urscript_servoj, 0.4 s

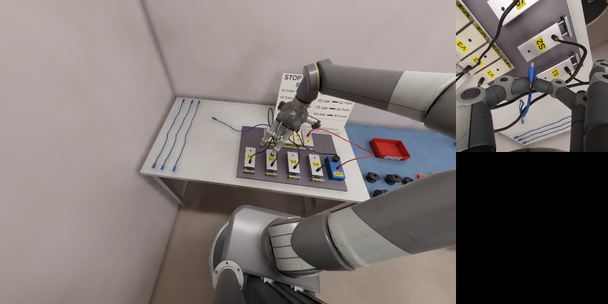R joints 70 34 90 116 -51 78 -143, 483 41 1008, -4 13 -99, -88 46 10, 4, tips 0 -16 159, 30 103 174, 0 12 161, -30 94 176. Torso joints 690. Base. Head 13 57. Camera 8 172 1546, 53 12 -84, 22 -98 0
servoj([1.2288, 0.5887, 1.5634, 2.0248, -0.8829, 1.3654, -2.4932])
rq_move(248)
set_thumb([0.000, -0.016, 0.159])
set_index([0.030, 0.103, 0.174])
set_middle([0.000, 0.012, 0.161])
set_ring([-0.030, 0.094, 0.176])
set_torso([0.690])
set_base([0.000, 0.000, 0.0000])
set_head([0.2196, 0.9966])

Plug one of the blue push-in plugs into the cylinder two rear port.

servoj([1.4060, 0.8096, 1.5996, 2.1925, -0.8389, 1.0245, -2.4602])
rq_move(255)
set_thumb([0.000, 0.003, 0.146])
set_index([0.030, 0.107, 0.171])
set_middle([0.000, -0.017, 0.140])
set_ring([-0.030, 0.095, 0.177])
set_base([0.000, 0.000, 0.0003])
